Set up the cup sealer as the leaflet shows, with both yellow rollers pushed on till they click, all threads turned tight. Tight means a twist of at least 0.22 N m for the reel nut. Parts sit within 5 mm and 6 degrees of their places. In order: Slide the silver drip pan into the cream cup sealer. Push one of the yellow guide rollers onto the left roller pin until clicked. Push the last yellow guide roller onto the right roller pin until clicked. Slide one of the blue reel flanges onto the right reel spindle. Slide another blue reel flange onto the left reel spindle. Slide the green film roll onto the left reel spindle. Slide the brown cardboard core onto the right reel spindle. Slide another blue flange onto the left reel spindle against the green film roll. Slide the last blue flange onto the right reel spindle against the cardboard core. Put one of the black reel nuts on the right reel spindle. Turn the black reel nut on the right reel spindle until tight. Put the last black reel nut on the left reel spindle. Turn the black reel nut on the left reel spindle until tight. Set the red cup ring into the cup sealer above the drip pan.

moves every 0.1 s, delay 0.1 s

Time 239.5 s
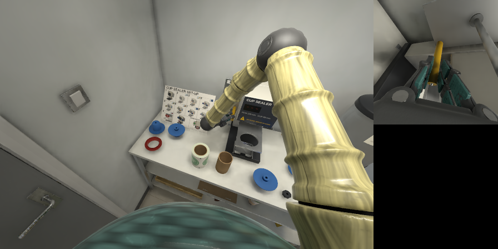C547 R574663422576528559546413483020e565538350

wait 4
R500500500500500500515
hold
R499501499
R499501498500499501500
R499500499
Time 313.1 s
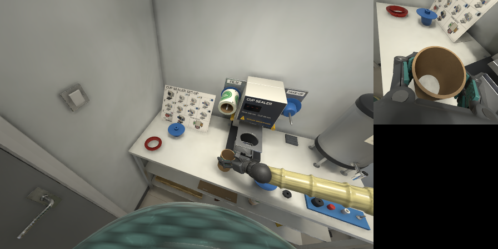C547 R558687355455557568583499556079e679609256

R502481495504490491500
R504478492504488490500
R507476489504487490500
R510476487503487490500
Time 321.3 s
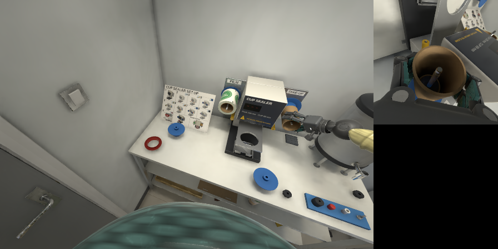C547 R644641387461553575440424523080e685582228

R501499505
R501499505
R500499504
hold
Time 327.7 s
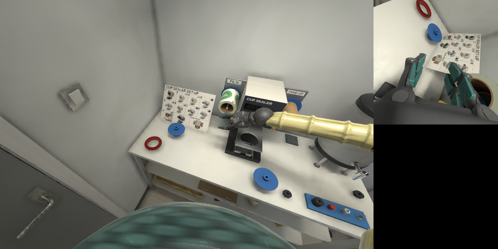C547 R545653397439564546514451586055e668579292

R446518521490507508500
R446517520490507508500e472544537
R447519519491508508500e471550533
R446522520490510509500e464544536
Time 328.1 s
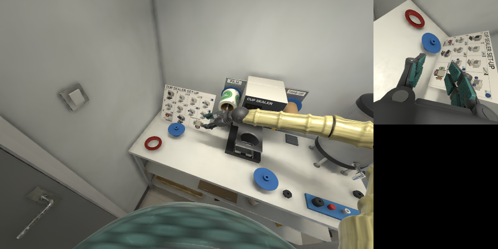C547 R525660404436564544527466590055e655591311

R445522521491510509500e463535534
R447523519492510509500e463536529
R449524516492510510500e462542524
R452525516492511510500e462545519
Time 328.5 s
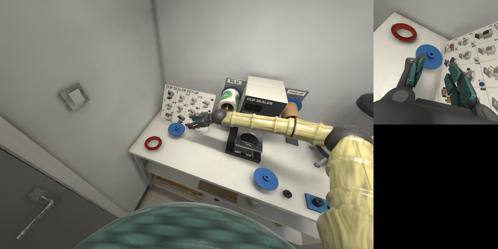C547 R501670413434561544544484588055e638607324

R459525514493510509500e466542513
R469522510494508507500e473536507
R481516506496505505500e483525502
R491510504498503503500
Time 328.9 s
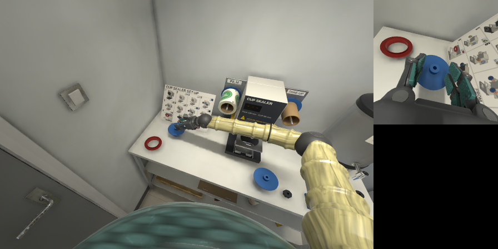C547 R486680417432558545555498584055e625621329

R498505502
R499503501
R500500501500500501500
hold
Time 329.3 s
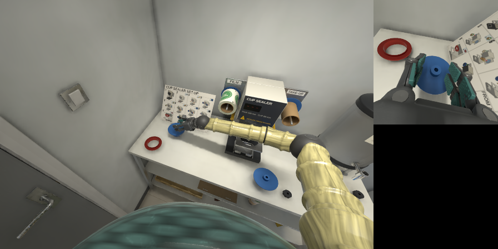C547 R485682418432557546556500583055e624623329

hold
hold
R497505505
R494510511499501500500
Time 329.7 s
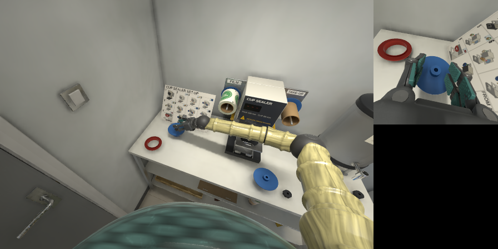C547 R485683419432557546556500583055e623623330

R491514513
R489515511
R490513507
R494509504
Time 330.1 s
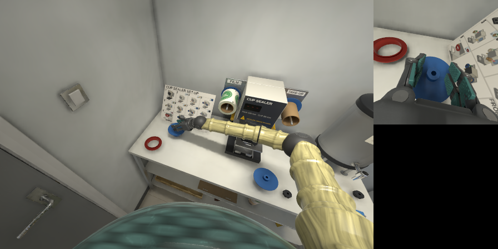C547 R481689423432558546556501583055e617625333

R497504501
hold
R500499500
R500499500500500500460
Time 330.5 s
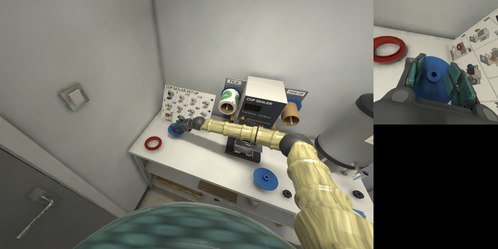C547 R480690424432558546556500583055e616626333

R499500500500500500460
R500500500500500499460
R500500500500500499467
hold
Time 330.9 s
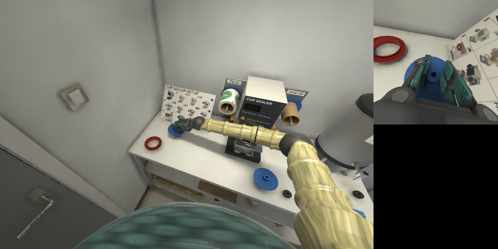C547 R480690424433558546556500583032e616625333

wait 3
R501491499503499498500e504500498
R504480497507497496500e509495497
R513472491513493492500e518486495
R522468485517491488500
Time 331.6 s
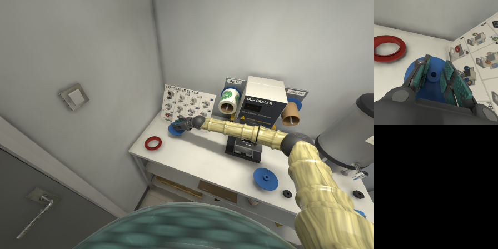C547 R483682422434557549551487585032e620623331

R529469479518490486500
R532472476517490485500
R535474475516490485500
R537474474515490485500e535471480
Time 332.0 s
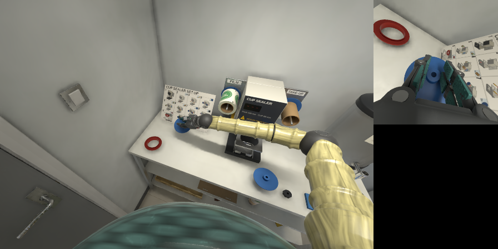C547 R495671414439558554535458584032e635611325

R538475473515490485500e535471477
R539476472514490485500e536469474
R539477472514490484500
R540477473514491484500
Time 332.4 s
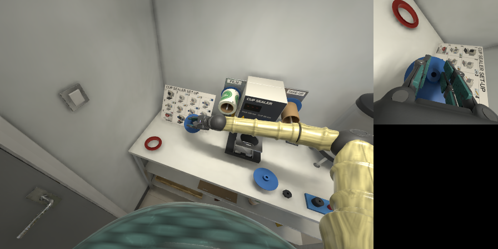C547 R512660402444558559511435575032e651599313

R539477473514491484500
R539478473514491483500
R540479475515492482500e528478463
R539480477515492482500e526483461
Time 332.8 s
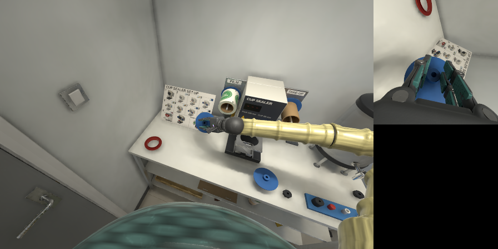C547 R532649389451557566480419555032e664587298

R537481480515492481500
R534482484515492481500
R527487491513493482500
R520491498512494484500
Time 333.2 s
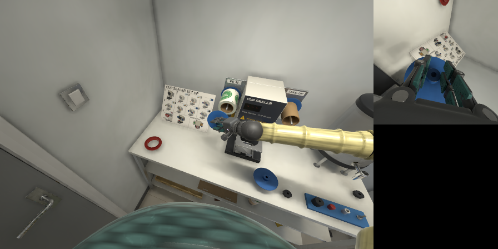C547 R545642382458554573455418535032e673580284

R512496503508496488500
R505498504504497493500
R502499503502498496500
hold
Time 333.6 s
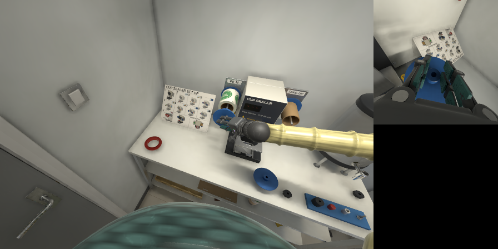C547 R550640383461553576441423523032e673578282

hold
R499500500501500500500
hold
hold
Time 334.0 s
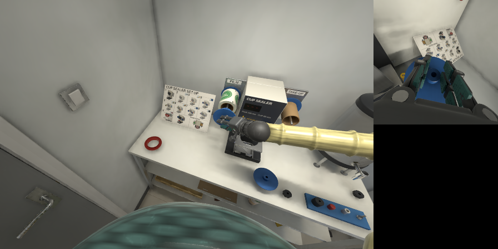C547 R550640383461552576440423522032e673578282

hold
hold
hold
R499499500
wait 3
R499499501
R500498503501501500500
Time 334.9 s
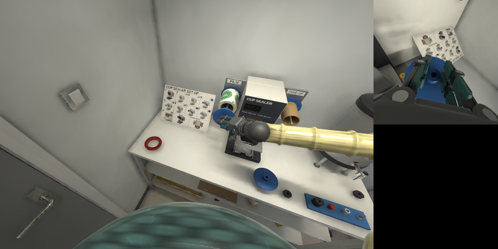C547 R550640383461552576440423522032e673578282

R501497505
R502498505500501499500
R502499505
R501499505
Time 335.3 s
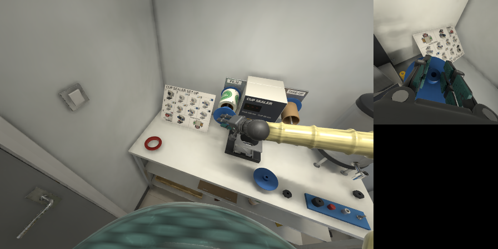C547 R551639386463552577440423523032e673577283

R501499504
R502499504
R502500505
R501500505
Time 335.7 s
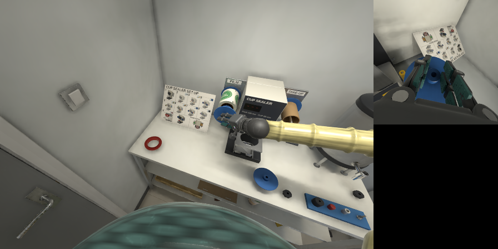C547 R552639388462552577440423523032e673576283

R501499505
R502499505e501504499
R502499505e501504499
R502500505e499502501
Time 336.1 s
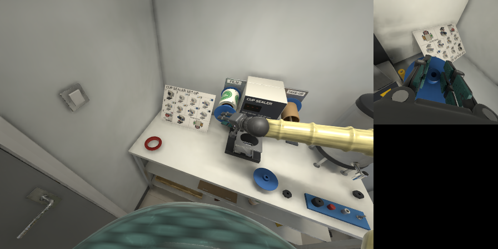C547 R553640390463552576440423523032e673578284

R501499505501500500500e500498501
R501499505e500497501
R501499504e498499502
R500500502e500503500
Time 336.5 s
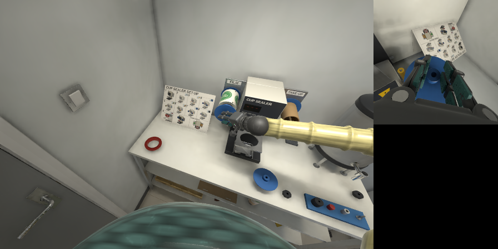C547 R554639392463552577440423523032e672576285

Re501501499
hold
hold
R501500505
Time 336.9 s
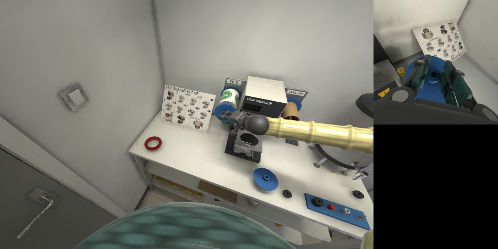C547 R554639393463552577440423523032e672577284

R504500512
R506499518
R507499522
R507499521
